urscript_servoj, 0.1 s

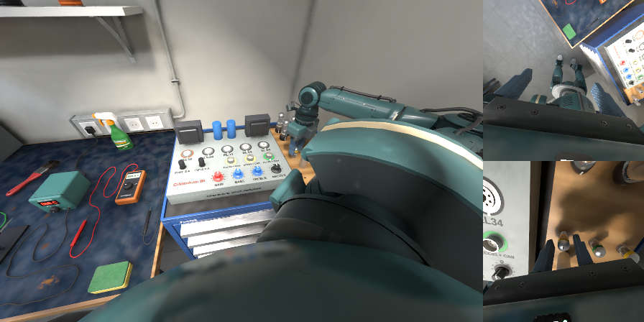R joints 102 116 -104 112 84 -90 10, 232 -556 60, 0 0 -100, -24 -97 0, 35. L joints 162 21 -125 75 -28 110 -137, 360 142 490, 0 0 -100, 0 -100 0, 110. Torso joints 488. Base. Head -49 44. Camera 82 -62 459, 46 -54 -70, -76 -65 0
servoj([1.7871, 2.0307, -1.8126, 1.9520, 1.4636, -1.5626, 0.1758]) # right
rq_move(175) # right
servoj([2.8312, 0.3654, -2.1800, 1.3011, -0.4927, 1.9138, -2.3874]) # left
rq_move(0) # left
set_torso([0.488])
set_base([0.000, 0.000, 0.0000])
set_head([-0.8629, 0.7753])

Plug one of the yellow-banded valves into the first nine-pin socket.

servoj([1.7780, 2.0298, -1.8336, 1.9495, 1.4559, -1.5328, 0.1761]) # right
set_base([0.000, 0.000, -0.0002])
set_head([-0.8604, 0.7744])
